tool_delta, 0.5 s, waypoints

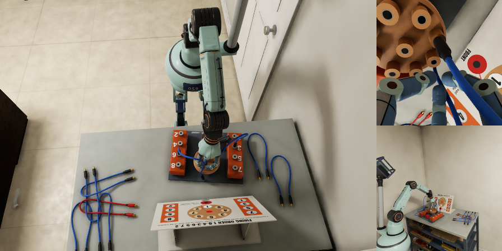R 70 1074 413, -11 94 -31, 1 -31 -95, 8, tips 0 -13 147, 9 7 147, -11 6 146. Base. Camera 1213, 0 87 49, 100 0 0

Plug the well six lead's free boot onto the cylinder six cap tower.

R501502490499501500501t500501500i500500500m500501500 B500500500
